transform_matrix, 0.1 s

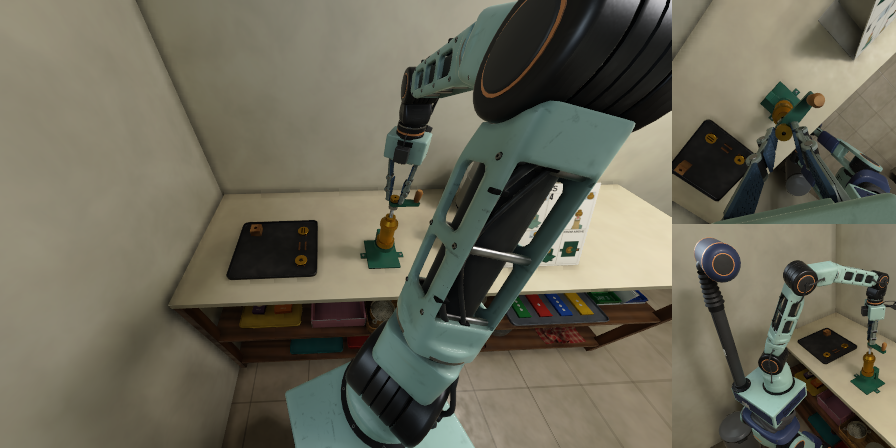R 417 -256 1095, 0 -1 -100, -78 -62 0, 26. Base. Head -22 45. Camera -5 104 1498, 66 -27 -71, -38 -93 0
matrix: 0.620 -0.784 0.003 0.417 -0.784 -0.620 -0.010 -0.256 0.010 0.004 -1.000 1.095; gripper: 0.026
base: 0.000 0.000 0.000
head: -0.385 0.784

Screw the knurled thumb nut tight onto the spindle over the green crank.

matrix: 0.195 -0.981 0.007 0.417 -0.981 -0.196 -0.006 -0.256 0.007 -0.006 -1.000 1.095; gripper: 0.014
